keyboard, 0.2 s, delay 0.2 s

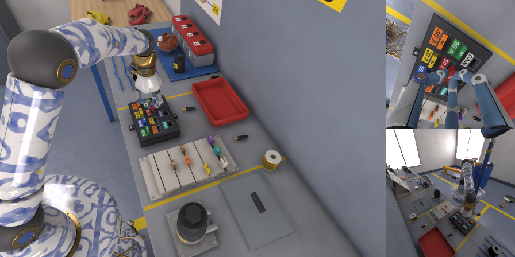R -126 599 602, 1 100 0, 93 -1 38, 3, tips 0 -10 145, 5 7 143, -4 8 143. Camera 677, 4 77 63, 100 -5 0

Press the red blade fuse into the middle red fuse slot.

> a1 f4 z52
